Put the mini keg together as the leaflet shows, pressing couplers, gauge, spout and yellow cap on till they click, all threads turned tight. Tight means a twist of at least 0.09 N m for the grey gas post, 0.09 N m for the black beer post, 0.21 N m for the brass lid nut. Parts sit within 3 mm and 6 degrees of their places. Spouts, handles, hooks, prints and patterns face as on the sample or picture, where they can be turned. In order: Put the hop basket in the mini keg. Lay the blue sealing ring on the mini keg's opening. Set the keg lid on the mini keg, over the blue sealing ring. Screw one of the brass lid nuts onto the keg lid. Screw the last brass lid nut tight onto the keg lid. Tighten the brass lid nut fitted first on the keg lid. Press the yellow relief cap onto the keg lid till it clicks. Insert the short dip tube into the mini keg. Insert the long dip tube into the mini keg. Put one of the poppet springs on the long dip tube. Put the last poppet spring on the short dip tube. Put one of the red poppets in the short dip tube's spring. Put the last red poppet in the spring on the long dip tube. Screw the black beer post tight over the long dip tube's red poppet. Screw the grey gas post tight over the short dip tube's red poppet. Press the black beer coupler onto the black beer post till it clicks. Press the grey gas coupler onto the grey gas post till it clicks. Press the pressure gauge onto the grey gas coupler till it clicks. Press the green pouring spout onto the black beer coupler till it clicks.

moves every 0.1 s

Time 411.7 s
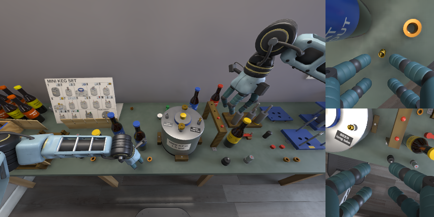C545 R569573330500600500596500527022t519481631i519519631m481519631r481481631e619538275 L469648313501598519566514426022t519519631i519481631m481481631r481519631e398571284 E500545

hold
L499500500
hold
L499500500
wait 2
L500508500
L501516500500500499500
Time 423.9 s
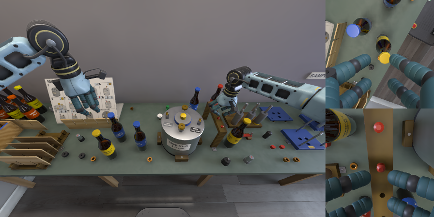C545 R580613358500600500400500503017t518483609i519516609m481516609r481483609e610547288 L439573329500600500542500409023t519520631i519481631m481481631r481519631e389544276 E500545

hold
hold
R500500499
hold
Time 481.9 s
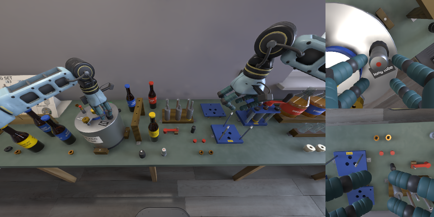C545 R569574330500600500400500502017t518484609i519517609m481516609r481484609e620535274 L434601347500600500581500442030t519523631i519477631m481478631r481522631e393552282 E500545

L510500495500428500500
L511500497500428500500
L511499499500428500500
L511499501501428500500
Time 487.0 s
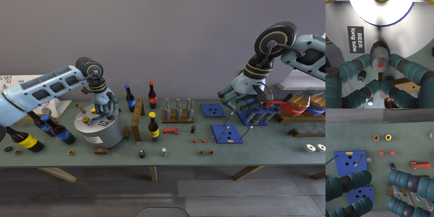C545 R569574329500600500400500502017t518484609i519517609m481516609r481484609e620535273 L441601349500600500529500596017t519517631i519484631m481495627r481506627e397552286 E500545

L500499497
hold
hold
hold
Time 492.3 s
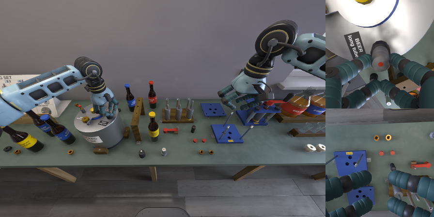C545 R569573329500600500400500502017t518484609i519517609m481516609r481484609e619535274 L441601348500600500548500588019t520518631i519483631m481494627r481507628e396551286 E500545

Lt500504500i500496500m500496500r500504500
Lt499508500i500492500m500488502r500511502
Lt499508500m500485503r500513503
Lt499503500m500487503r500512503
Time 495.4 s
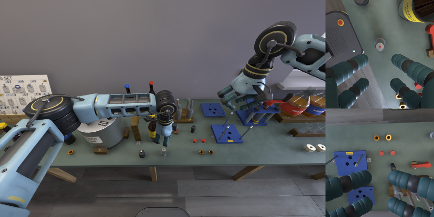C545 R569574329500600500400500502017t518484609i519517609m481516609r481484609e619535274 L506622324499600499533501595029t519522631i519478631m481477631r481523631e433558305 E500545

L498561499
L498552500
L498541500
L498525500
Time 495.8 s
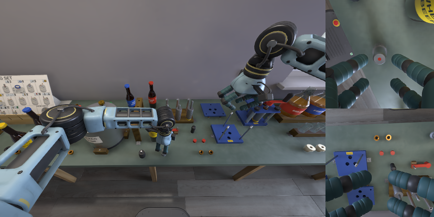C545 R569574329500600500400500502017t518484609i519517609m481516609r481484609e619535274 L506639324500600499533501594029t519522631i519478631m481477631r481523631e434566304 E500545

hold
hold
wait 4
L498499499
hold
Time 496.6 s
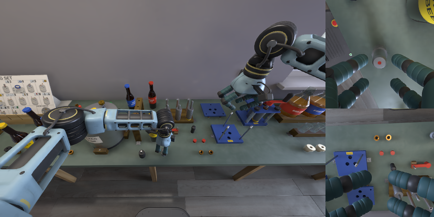C545 R569574330500600500400500502017t518484609i519517609m481516609r481484609e619535274 L506641324500600500533500594029t519522631i519478631m481477631r481523631e434568304 E500545

hold
hold
L498509500
L497518500
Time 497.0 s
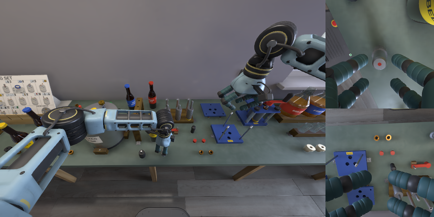C545 R569574330500600500400500502017t518484609i519517609m481516609r481484609e619535274 L506642324500600500533500594029t519522631i519478631m481477631r481523631e434568304 E500545

L497525500
L498527499
L499527499
L499526498
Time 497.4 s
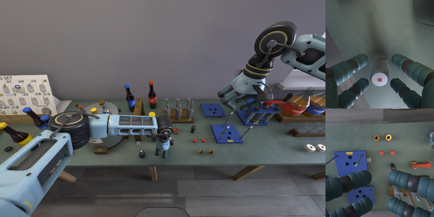C545 R569574329500600500400500502017t518484609i519517609m481516609r481484609e619535274 L505651324500600500533500594029t519522631i519478631m481477631r481523631e435572303 E500545

L499523499
L499519499
L499511499
L499505499
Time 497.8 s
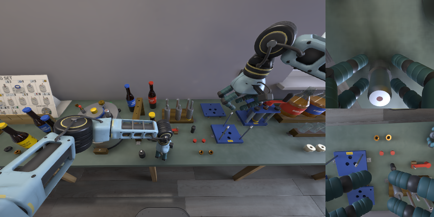C545 R569574329500600500400500502017t518484609i519517609m481516609r481484609e619535274 L505657324500600500533500594029t519522631i519478631m481477631r481523631e437576302 E500545

hold
Lt500495500i500505500m500505500r500495500
hold
Lt500495500i500505500m500505500r500495500
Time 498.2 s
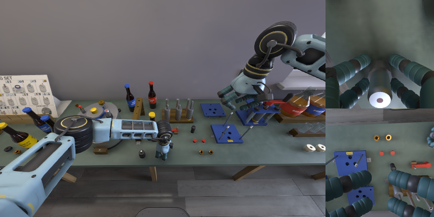C545 R569574330500600500400500502017t518484609i519517609m481516609r481484609e619535274 L505658324500600500533500594021t519518631i519481631m481481631r481519631e437576302 E500545

Lt500495500i500505500m500505500r500495500
Lt500495500i500505500m500505500r500495500
Lt500495500i500505500m500505500r500495500
Lt500495500i500505500m500505500r500495500
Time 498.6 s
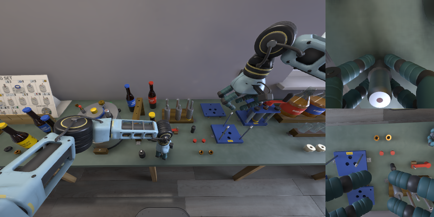C545 R569574330500600500400500502017t518484609i519517609m481516609r481484609e619535274 L505658324500600500533500594010t519512631i519487631m481486631r481514631e437576302 E500545

Lt500495500i500505500m500505500r500495500
Lt500495500i500505500m500501500r500499500
Lt499494500i500505500m500499500
Li500506500
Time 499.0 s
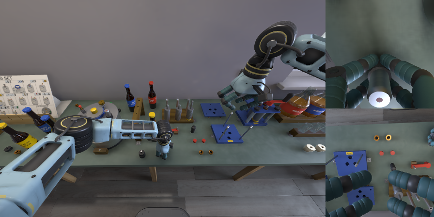C545 R569574330500600500400500502017t518484609i519517609m481516609r481484609e619535274 L505657324500600500533500594000t519507632i519491632m481486632r481513632e437576302 E500545

Lt500498499i500502499m500503499r500496499
Lt500495497i500508496m500511496r500489496
Lt500490494i500515491m500518492r500483492
Li500516492m500518492r500482492
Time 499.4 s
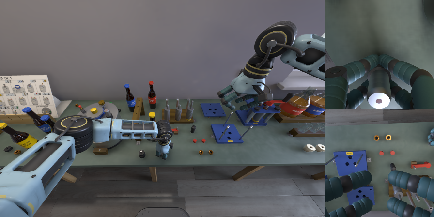C545 R569574330500600500400500502017t518484609i519517609m481516609r481484609e619535274 L505658324500600500533500594000t519503630i519495630m481489631r481511631e437576302 E500545

Lt500493496i500512494m500514494r500486494
hold
hold
L499487499
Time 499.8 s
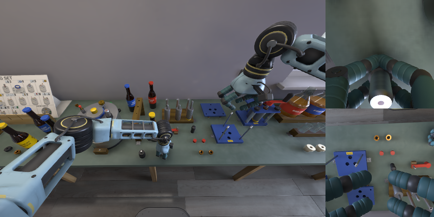C545 R569574329500600500400500502017t518484609i519517609m481516609r481484609e619535274 L505657324500600500533500594000t519502629i519495629m481490630r481511631e437576302 E500545

L499472499
L499455500
L500442499t499495498i500510495m500513494r500485493
L499435499t499494497i500512494m500515493r500483492
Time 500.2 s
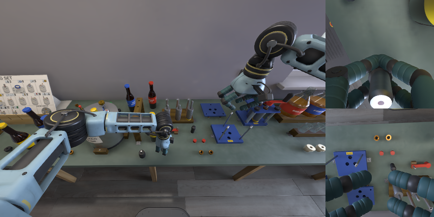C545 R569574329500600500400500502017t518484609i519517609m481516609r481484609e619535274 L505642324500600500533500594000t519502629i519495629m481490630r481511631e434570303 E500545

L499431499t499493497i500514493m500517492r500482491
L499430499t499492496i500515492m500518491r500481490
L499429499
L495430501500498500500e495465502
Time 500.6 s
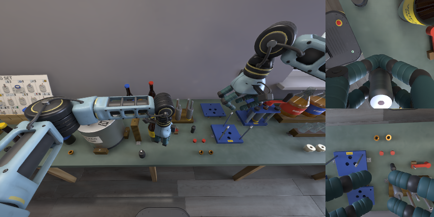C545 R569574329500600500400500502017t518484609i519517609m481516609r481484609e619535274 L505618324500600501533499594000t519502629i519496629m481491630r481510631e431559305 E500545

L488432503500495500500
L475438507500490500500
L462446511499486500500
L449459516499481500500
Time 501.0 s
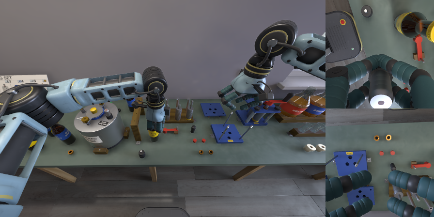C545 R569573330500600500400500502017t518484609i519517609m481516609r481484609e619535274 L496598327501600501521499598000t519502629i519496629m481491630r481510630e425549303 E500545

L440472519499477500500
L434482521500475500500
L432487521500474500500
L431489521500474500500
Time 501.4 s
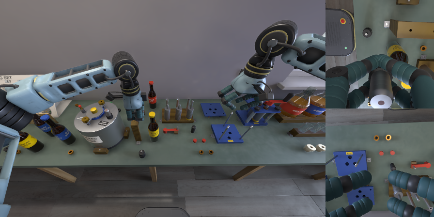C545 R569573329500600500400500502017t518484609i519517609m481516609r481484609e619535274 L478592334501600501496499600000t519502629i519496629m481491630r481510630e411546297 E500545

L431490521500474500500
L431491522500474500500
L431491522500473500500
L432491522501473500500
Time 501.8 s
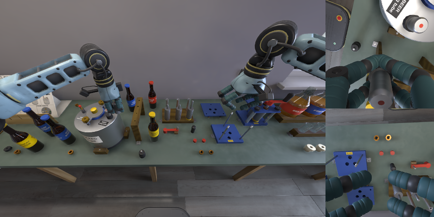C545 R569573330500600500400500502017t518484609i519517609m481516609r481484609e619535274 L452588342502600501463500593000t519502629i519496629m481491630r481510631e399546288 E500545

L432490522501473500500
L432490521501474500500
L432490521500474500500e490494488
L432490522501474501500e494495493
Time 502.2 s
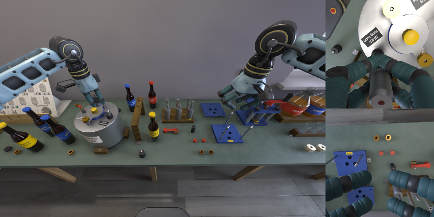C545 R569573330500600500400500502017t518484609i519517609m481516609r481484609e620535274 L429585350502600502436500577000t519502629i519496629m481491630r481510631e394546283 E500545

L432490522501474501500e498496498
L432493521501474501500e500497499
L435498520501475501500
L445511517501479501500
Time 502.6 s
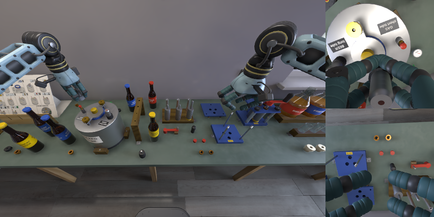C545 R569574330500600500400500502017t518484609i519517609m481516609r481484609e620535274 L407583358502600503416500555000t519502629i519496629m481491630r481510631e393545282 E500545

L458524513501484501500
L474532507501490501500
L487531503501494501500
L495522500
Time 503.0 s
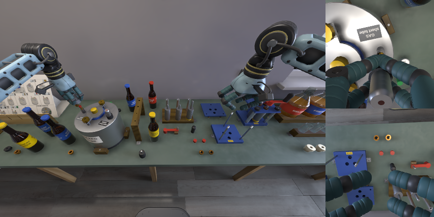C545 R569574329500600500400500502017t518484609i519517609m481516609r481484609e620535274 L398593360501600503410499544000t519502629i519496629m481491630r481510631e394548282 E500545

hold
L500503499
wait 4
L501499499
L502499499
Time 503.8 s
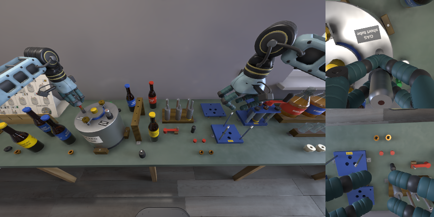C545 R569574329500600500400500502017t518484609i519517609m481516609r481484609e620535274 L398595360501600504410499544000t519502629i519496629m481491630r481510631e393549282 E500545

hold
hold
hold
L500503498499500500500
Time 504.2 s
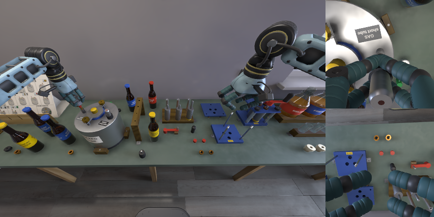C545 R569574329500600500400500502017t518484609i519517609m481516609r481484609e620535274 L398595360501600504410499544000t519502629i519496629m481491630r481510631e393549282 E500545

L499508497
L499512498
L500514498
L500516499
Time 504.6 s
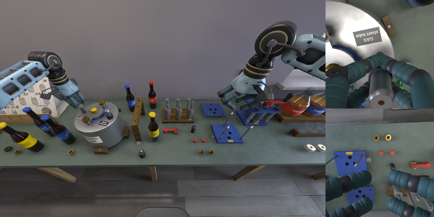C545 R569574329500600500400500502017t518484609i519517609m481516609r481484609e620535274 L398599360501600503410499544000t519502629i519496629m481491630r481510631e393550282 E500545

L500518498
L500519499
L501518499
L501515499
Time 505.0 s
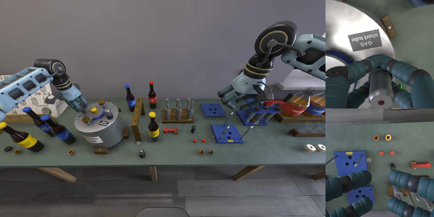C545 R569574329500600500400500502017t518484609i519517609m481516609r481484609e620535274 L398605360501600503410499544000t519502629i519496629m481491630r481510631e393552282 E500545

L501513498
hold
L500503499t499496498i500509495m500511495r500487494
Lt499495498i500510495m500512495r500486494
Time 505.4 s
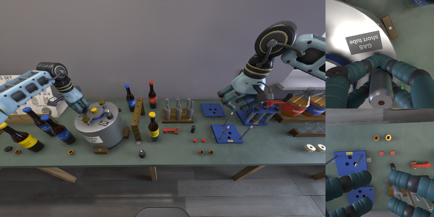C545 R569574330500600500400500502017t518484609i519517609m481516609r481484609e620535274 L398608360501600503410499544000t519502629i519496629m481491630r481510630e393553282 E500545

Lt499494498i500512494m500514494r500484493
Lt499493496i500514492m500516492r500482491
Lt499492496m500517492r500481491
L500502499499513501500i500515492
L500501499499535501500
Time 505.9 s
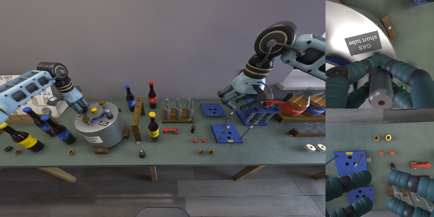C545 R569574330500600500400500502017t518484609i519517609m481516609r481484609e619535274 L398608360500600502414499551000t520502629i519496629m481492630r481510630e393553282 E500545

L500500499499555501500
L500499499499566500500
L500499499499571501500
L500498499499572501500
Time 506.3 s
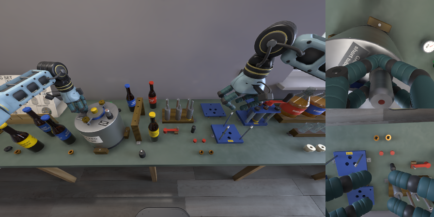C545 R569574330500600500400500502017t518484609i519517609m481516609r481484609e620535274 L398608360501600501473500596000t520501629i519495629m481492630r481510630e394554283 E500545

L500498499500571501500
L500497499500571501500
L500497499500571501500e501496502
L500497499500572501500
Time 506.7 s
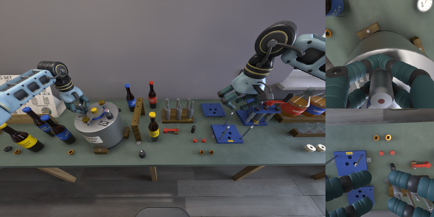C545 R569574329500600500400500502017t518484609i519517609m481516609r481484609e620535274 L398608360500600500544500590000t520501629i519495630m481492630r481510630e394554283 E500545

L501497499500571500500
L501497499501571500500
L501497499501571500500
L501497499501572500500
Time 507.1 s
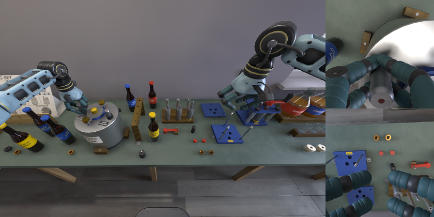C545 R569574329500600500400500502017t518484609i519517609m481516609r481484609e620535273 L398608360500600500599500517000t520501629i519495630m481493630r481510630e394553283 E500545

L501497498500572500500
L501497498500571500500
L501497498500571500500
L501497498500571500500
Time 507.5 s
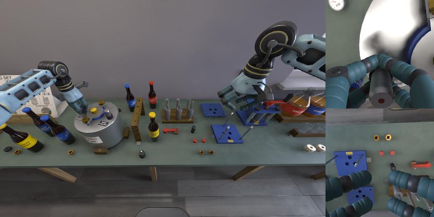C545 R569574329500600500400500502017t518484609i519517609m481516609r481484609e620535273 L398608360500600500578500438000t520501629i519495630m481493630r481510630e394553283 E500545

L501497498500572500500
L501497498500571500500
L501497498500558500500t499496497i500512493m500513493r500485492
Lt499506500i500501498m500502497r500496497
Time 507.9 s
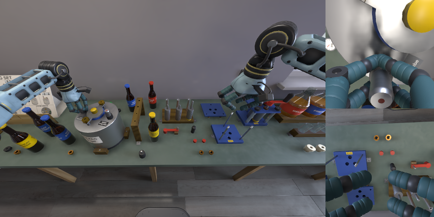C545 R569574329500600500400500502017t518484609i519517609m481516609r481484609e620535273 L398608360500600500514500401000t520501629i519495630m481492630r481510630e395554283 E500545

L500497498500509500500t499517502i500487501m500490500r500508500
L500497497500490500500t499520503i500482502m500486502r500512501
Re499501502 L500493497501472500500t499519503i500481502m500485502r500513501e501495501
L500488498501453500500t499511501m500491501
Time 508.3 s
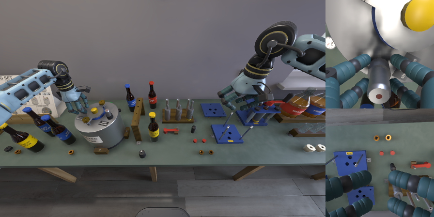C545 R569574329500600500400500502017t518484609i519517609m481516609r481484609e620535274 L398607360499600500527500404028t519523631i519478631m481479631r481521631e394553284 E500545

L500482499500438500500t500503500i500496500m500497500r500503500
L500479499500430499500t500499500
L501481498500427500500i500502500
L501488498500426500500
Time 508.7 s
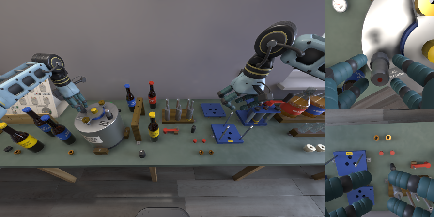C545 R569574329500600500400500502017t518484609i519517609m481516609r481484609e620536274 L398601360500600500589500454030t519523631i519477631m481477631r481523631e394551283 E500545

L501494498500426500500i500501500
L500498499500426500500
L500500499500427500500
L500500499500427500500
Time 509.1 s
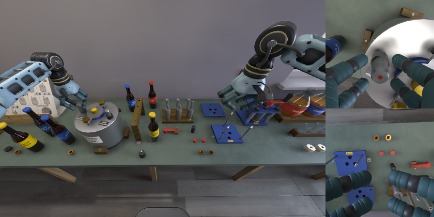C545 R569574329500600500400500502017t518484609i519517609m481516609r481484609e620536274 L398600360500600500593500538030t519523631i519477631m481477631r481523631e395551284 E500545

L501500499500426500500e502497502
L501499499500426501500
L500499499500426501500
L500499499500426500500
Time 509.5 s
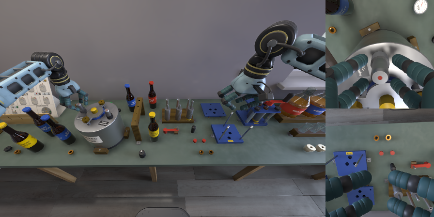C545 R569574329500600500400500502017t518484609i519517609m481516609r481484609e620535274 L398600360500600500531500595030t519523631i519477631m481477631r481523631e395550284 E500545

L500499499501426500500
L500499498500426500500
L501499498500427500500
L501499498500427500500
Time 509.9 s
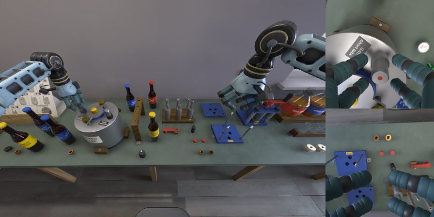C545 R569574329500600500400500502017t518484609i519517609m481516609r481484609e620535274 L398600360500600500456500590030t519523631i519477631m481477631r481523631e394550284 E500545

L501499499500426500500
L500499499500426500500
L500499501500426500500
L499500503500426500500
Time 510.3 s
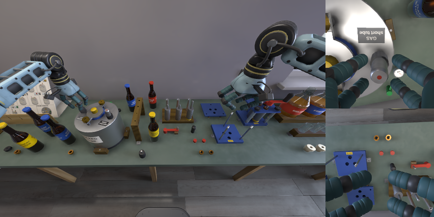C545 R569574329500600500400500502017t518484609i519517609m481516609r481484609e620535274 L398600361500600500401500514030t519523631i519477631m481477631r481523631e395551284 E500545

L497500505500426500500e508496509
L494500505500426500500
L491499504500427500500
L489499500501427500500
